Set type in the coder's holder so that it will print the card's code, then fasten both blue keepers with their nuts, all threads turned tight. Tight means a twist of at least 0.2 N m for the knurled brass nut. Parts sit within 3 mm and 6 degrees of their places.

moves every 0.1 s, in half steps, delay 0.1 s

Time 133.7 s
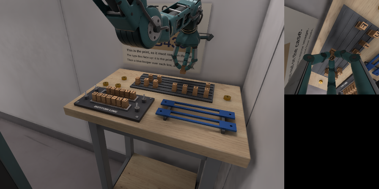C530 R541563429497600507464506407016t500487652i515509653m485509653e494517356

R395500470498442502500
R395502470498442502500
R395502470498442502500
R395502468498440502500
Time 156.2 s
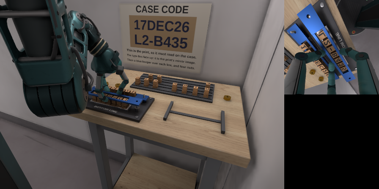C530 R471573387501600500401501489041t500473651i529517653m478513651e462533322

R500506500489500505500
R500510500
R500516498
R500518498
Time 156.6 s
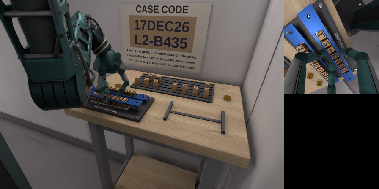C530 R470575387499600495401498489041t500473651i529517653m478513651e462533324

R500516500
R500512500
R500506500
hold
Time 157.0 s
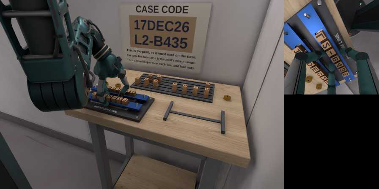C530 R470578386499600496401498489041t500473651i529517653m478513651e462533323

hold
Rt500503499i489494496m505497498
R500500500500502500500t500499500i494497498m500500499
Rt500494501i500500499m494503501
Rt500492501i502501500m492505502
Rt500493501m492505502
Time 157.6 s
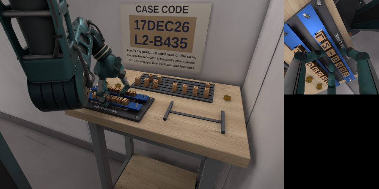C530 R470578386499600496400498490048t500468652i530517652m473515651e462533323

R500498500
R500486500m498501500
R500470502
R501458510500494500500t500501500m501500500
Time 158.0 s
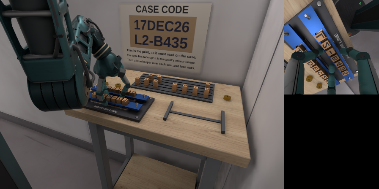C530 R470575387499600496400498490055t500464652i531518652m469518652e462533324

R501456522500484500500
R501468553502464500500
R503482583502444500500t500502500i498499500m502499500
R505494601502432500500t500507500i493496500m507496500
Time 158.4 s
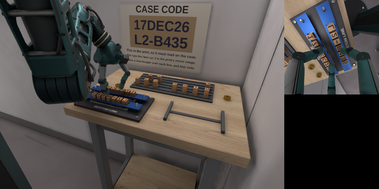C530 R471568397500600496406498466053t500465652i530518652m469518652e461532332

R504500607504428501500t500501500i498499500m502499500
R504504605506428501500t500504499i494496498m506496498
R504508595506436501500t500503500i497498500m503498500
R503522567506454501500i496498500m504498500
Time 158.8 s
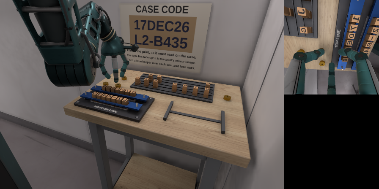C530 R472569419501600498434499425041t500470652i524514652m475514652e462529343

R501534540504472502500t500503501
R500534516504486502500t500500501i499500500m501500500
R499528504t500504498i495497498m505497498
R500516498502500500500t500502500i499499500m501499500
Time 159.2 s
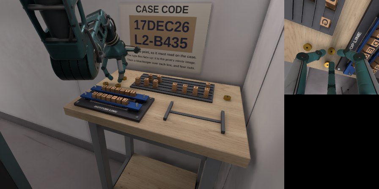C530 R472575425500600500445500416036t500473652i522513652m478513652e463528345

Rt500503499i498499499m502499499
Rt500505499i495497499m505497499
Rt500500501i501500501m500500501
R500502500t500501500i498499500m502499500
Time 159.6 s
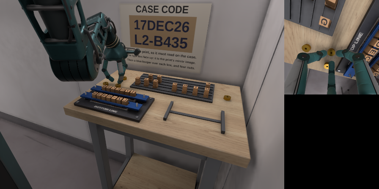C530 R472576424500600500445500416027t500478651i518511651m481511651e463528344

R500508500t500498501i503502501m497502501
R500514500i502501501m498501501
R500520500
R500526500t500499500
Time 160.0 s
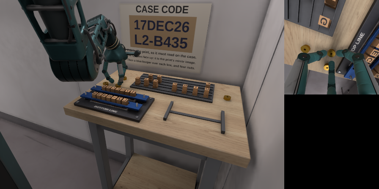C530 R472579424500600500445500416032t500476652i521512652m479512652e463528344

R500524500
R500516500t500502500i498499500m503499500
R500508500t500508500i496497500m505497500
R500502500500502500500t500509500
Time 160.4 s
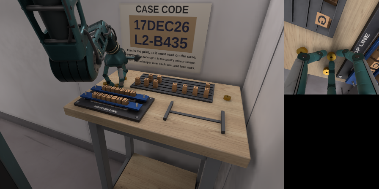C530 R472582424500600500445500417028t500478652i520511653m481511653e463528344

Rt500505500i495497500m505497500
Rt500499500i495497500m501500500
R500500500t500502499i497499499m503498499
Rt500506497i494497496m507496496
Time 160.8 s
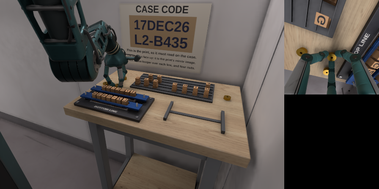C530 R472582424500600500444500417023t500481653i517510653m482510653e463528344

Rt500508497i493496496m509494495
Ri493496496
hold
hold
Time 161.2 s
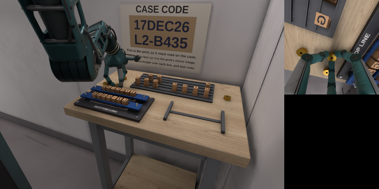C530 R472582424500600500444500417020t500483652i516509652m483510653e463528344

R500484500m509494496
R500466500
R500448500t500507497i493495496
R497438496500496500500m509494495
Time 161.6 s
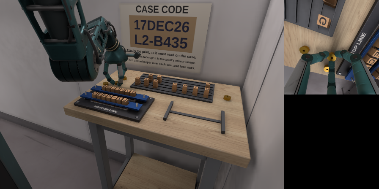C530 R472576424500600500444500417020t500483652i516509652m483510653e463528344

R479442477500486500500i492495496m510493495
R459458456498474500500t500508497m510493495
R438478433498458500500t500509496i491494495m511492494
R424490418500448500500m511492494
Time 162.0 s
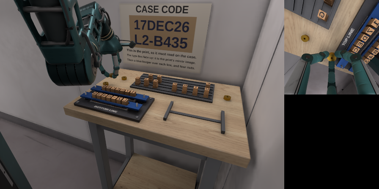C530 R464567416500600500461500408020t500483652i516509652m483510653e461530337

R419494411500446502500m511492494
R421494413500446502500i491494496m511492494
R436496431498456502500
R454498450498468502500m511492494
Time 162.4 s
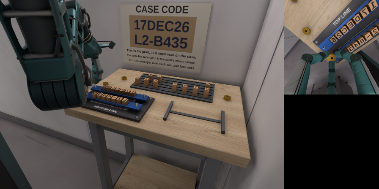C530 R448565398500600500497500400020t500483652i516509652m483510652e462533321

R475500475500484502500m511492494
Rm511492494
Rm511492494
Rm511492494
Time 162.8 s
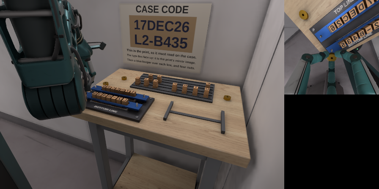C530 R445565395500600500504500400020t500483652i516509652m483510652e462533319

R500502500m511492494
R500508500500498500500m511492494
R500514500m511492494
R502524498500496502500m511491494
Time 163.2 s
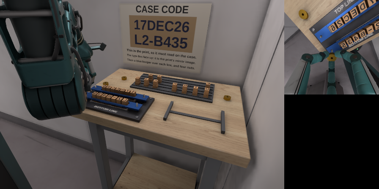C530 R445567395500600500505500400020t500483652i516509652m483510652e462533318

R502528498m511491494
R502526500m511491494
R500522500m511491494
R500518500m511491494
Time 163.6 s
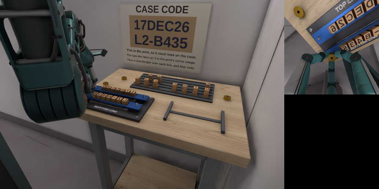C530 R445573395499600500506500400020t500483652i516509652m483510652e463533316

R500512500m511491494
Rm511491494
R500502498500506500500m511491494
R500502498500538500500m511491494
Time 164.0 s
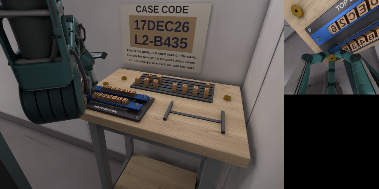C530 R445574395499600501505501400020t500483652i516509652m483510652e463533316

R500502498500574500500m511491494
R500502498500592500500m511491494
R500502498500596500500m511491494
R500502498500598498500m511491494
